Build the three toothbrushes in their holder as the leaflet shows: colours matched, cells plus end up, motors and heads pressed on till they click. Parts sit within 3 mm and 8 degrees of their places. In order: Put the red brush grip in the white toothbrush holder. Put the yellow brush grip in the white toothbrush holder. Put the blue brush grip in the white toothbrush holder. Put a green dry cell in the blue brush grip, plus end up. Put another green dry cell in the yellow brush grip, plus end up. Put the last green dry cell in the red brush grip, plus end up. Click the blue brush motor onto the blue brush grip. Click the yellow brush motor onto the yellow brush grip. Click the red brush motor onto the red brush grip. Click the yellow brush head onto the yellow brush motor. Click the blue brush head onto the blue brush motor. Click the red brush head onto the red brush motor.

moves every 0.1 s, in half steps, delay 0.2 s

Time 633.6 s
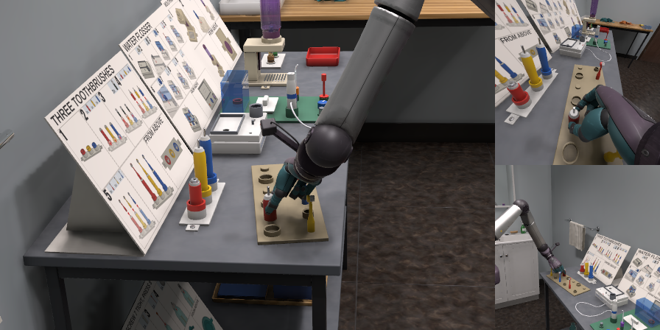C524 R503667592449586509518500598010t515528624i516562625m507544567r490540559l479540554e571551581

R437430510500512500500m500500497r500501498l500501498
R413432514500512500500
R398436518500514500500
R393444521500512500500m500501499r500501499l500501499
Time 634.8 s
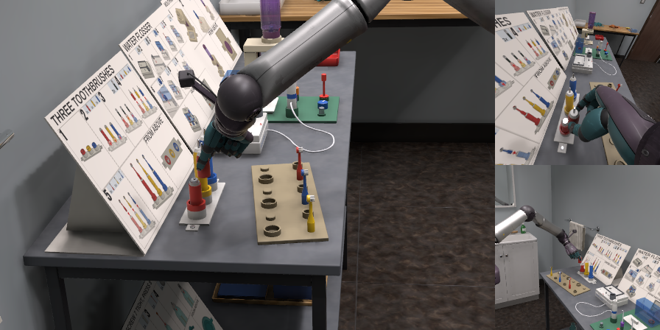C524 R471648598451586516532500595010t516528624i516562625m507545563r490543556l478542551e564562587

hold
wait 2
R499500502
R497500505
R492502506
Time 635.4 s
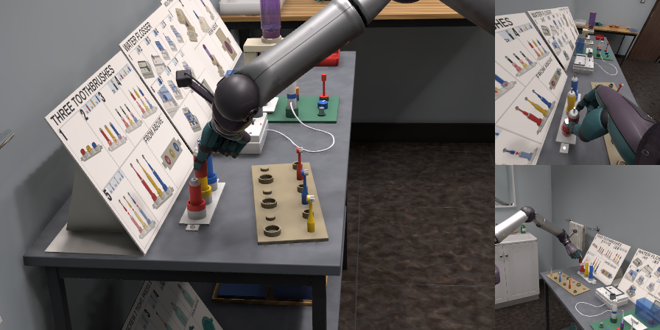C524 R471648598451586516532500595010t516528624i516562625m507545563r490543556l478542551e563563587

R490502508
R488504505
R490504506
R490504506
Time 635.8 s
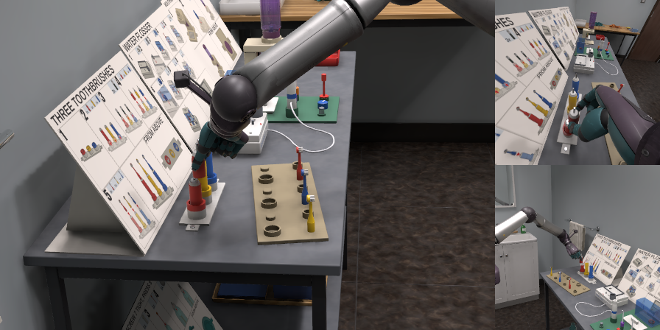C524 R470648599451586516532500595010t516528624i516562625m507545563r490543556l478542551e563564587

R492502506
R495502505
R497502503
R499504502
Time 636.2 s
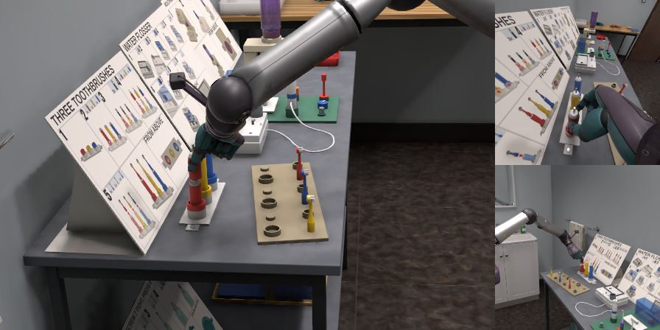C524 R468649599451586516532500595010t516528624i516562625m507545563r490543556l478542551e562566587

R501506502
R501506502
R501508502
R501508502
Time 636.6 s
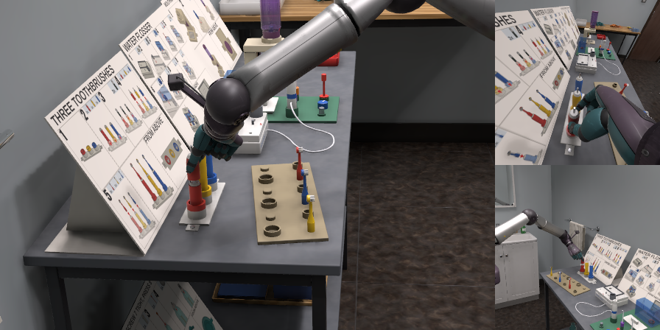C524 R467650600451586516532500595010t516528624i516562625m507545563r490543556l478542551e561567587

R502508501
R502506501
R502504501
hold
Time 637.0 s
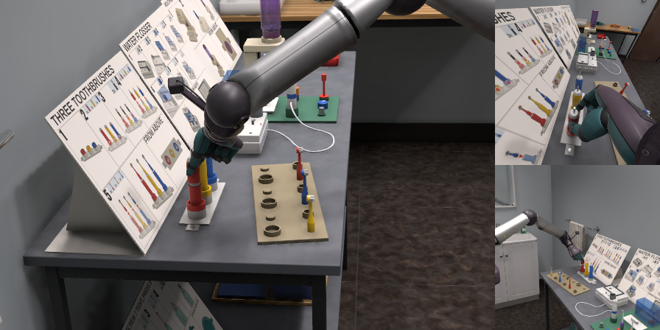C524 R467652600451586516532500595010t516528624i516562625m507545563r490543556l478542551e561568587

hold
hold
Rt502517495i502484494r500500501
Rt503527490i504474489m500500501l501500501
R501502502t505533486i506469484
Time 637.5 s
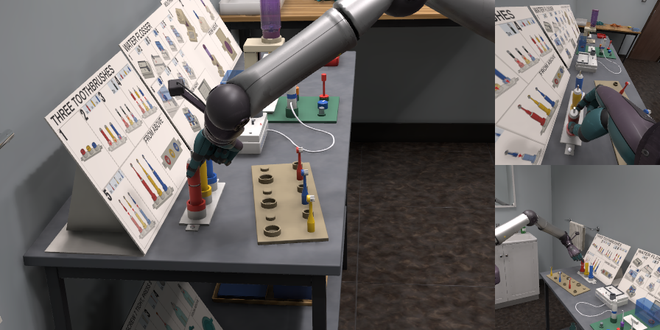C524 R467652600451586516532500595010t516528624i516562625m507545563r490543556l478542551e561568587

R501506502t504534486i506468484
R501510502r500500499
R501510502m500500499l500500499
R502512501
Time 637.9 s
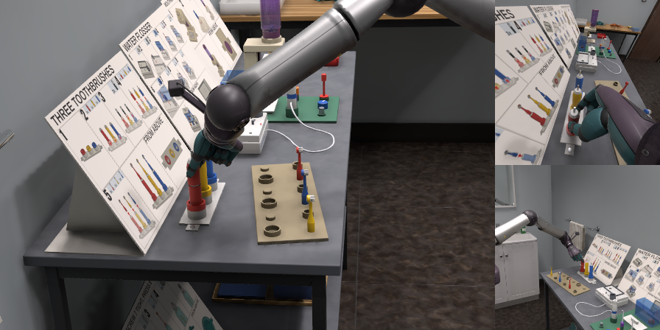C524 R467653600451586516532500595009t516529624i515562625m507545563r490543557l478542552e561569587

R502516501
R502520501
R504522501
R504522501
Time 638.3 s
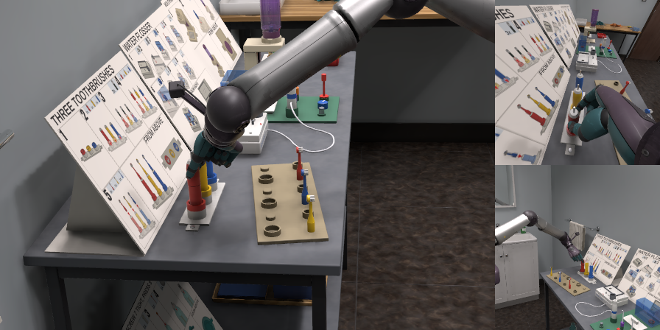C524 R467653600450585517532500595009t517529624i516562625m507545563r490543556l478542551e560569587

hold
R502514501
R502508501
R502502501
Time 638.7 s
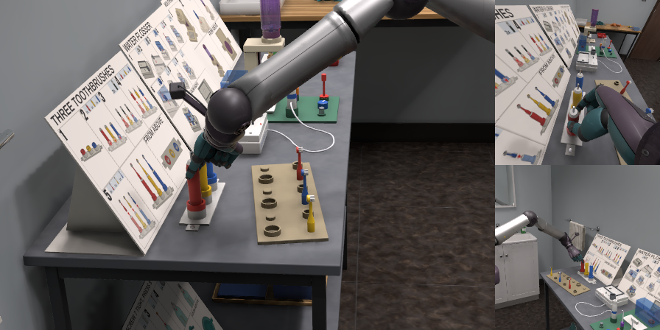C524 R467653600450585517532500595009t518529624i516562625m507545563r490543556l478542551e560570587

R504498499
hold
hold
R502500501
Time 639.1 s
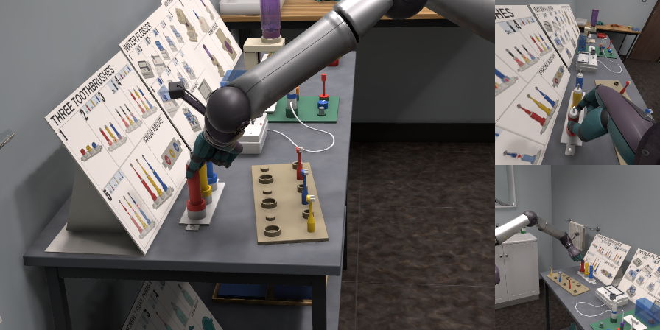C524 R467653600451585517532500595009t517529624i516562625m507545562r490543556l478542551e561569587

Rt501534486
hold
hold
hold
Rt501518495i503483494
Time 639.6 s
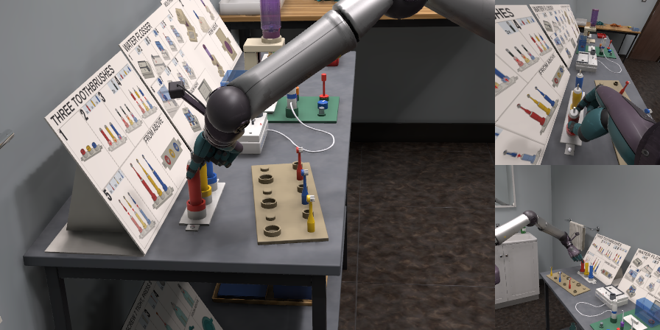C524 R467653600451586516532500595009t517529624i515562625m507545562r490543556l478542551e561569587

Rt501500500i500499500
Rt500498500i500502500
Rt500496500i500504500
Rt499492500i500510500m500500502r500499502l500499501
Rt499491500i500511500m500499507r500497503l501498505
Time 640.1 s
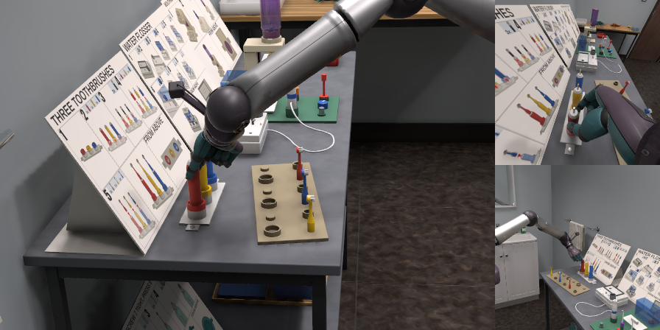C524 R467653600451586516532500595013t517527624i515564625m507545562r490543556l478542551e561569587

Rt499495500i500507500m500499508r500498506l500499504
Rt499499500m499499508r500499504l501498504
R513496499m499500505l501499504
R531496492500496500500m500500503r500500502l501499504e515470491
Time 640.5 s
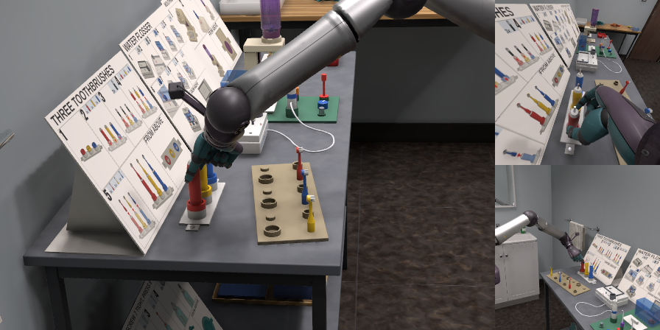C524 R467653600451586516532500595025t516519624i515574625m507544570r490540561l478540555e561569587

R561492481500490500500m500500502r500500502l500501503e532436488
R595488469500482500500t500501500r500500502l500500502
R620486462500476500500t500505500i500496500r500500503
R634484457499474498500
